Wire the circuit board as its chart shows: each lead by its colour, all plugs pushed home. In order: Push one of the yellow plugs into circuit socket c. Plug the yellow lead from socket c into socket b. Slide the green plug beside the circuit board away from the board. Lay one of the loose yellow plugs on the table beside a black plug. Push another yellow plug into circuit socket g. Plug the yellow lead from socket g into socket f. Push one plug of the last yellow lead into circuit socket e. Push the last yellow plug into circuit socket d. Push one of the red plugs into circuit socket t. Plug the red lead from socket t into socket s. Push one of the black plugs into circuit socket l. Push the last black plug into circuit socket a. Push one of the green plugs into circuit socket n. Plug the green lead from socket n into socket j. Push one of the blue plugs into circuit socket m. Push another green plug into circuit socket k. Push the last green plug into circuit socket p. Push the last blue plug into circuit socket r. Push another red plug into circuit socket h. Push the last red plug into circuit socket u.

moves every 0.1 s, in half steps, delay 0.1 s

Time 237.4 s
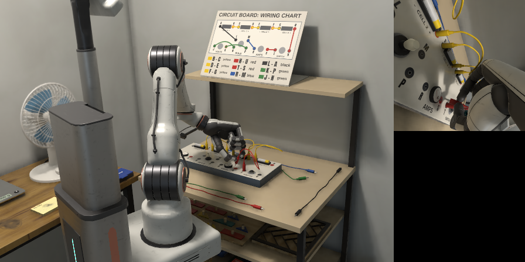C520 R531674640543570444580500560000t525554655i526579657m509564589r486561579l469560572e471561573

Rm500500501r500500501l500499501
hold
hold
R497504495
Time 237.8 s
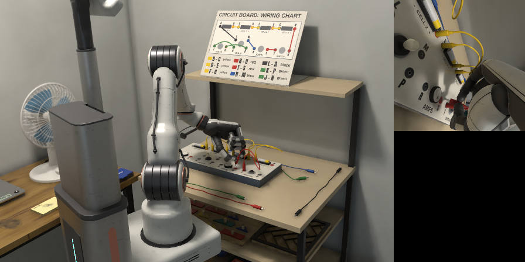C520 R531674640543571444580499560000t525554655i526579657m509564590r486561580l468559573e471561572

R494512492
R497512492
R507508492
R512506492
